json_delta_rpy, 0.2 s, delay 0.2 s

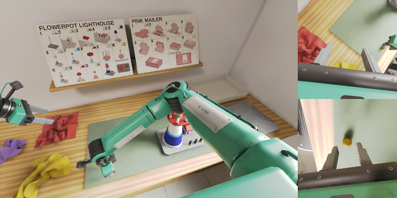R 405 110 847, 0 0 -100, 97 25 0, 42. L 594 318 1103, 28 -50 -82, -87 -50 0, 68. Base. Head -15 44. Camera 135 -18 1553, 70 -19 -69, -26 -97 0

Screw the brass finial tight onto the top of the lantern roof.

{"right": {"position": {"x": -0.1, "y": -0.3, "z": -20.5}}}
